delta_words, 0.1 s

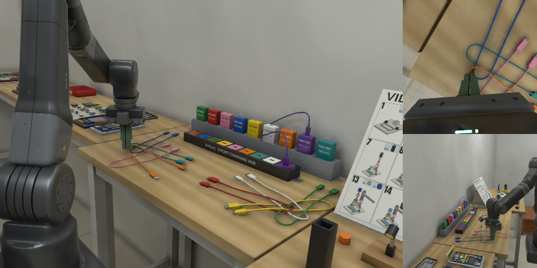R -220 363 1034, 0 100 0, 100 0 -4, 2. Base. Camera 385, 1 29 96, 100 -4 0

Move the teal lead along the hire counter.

R left 2 away 2 tipaway 0 close 1 B500500500
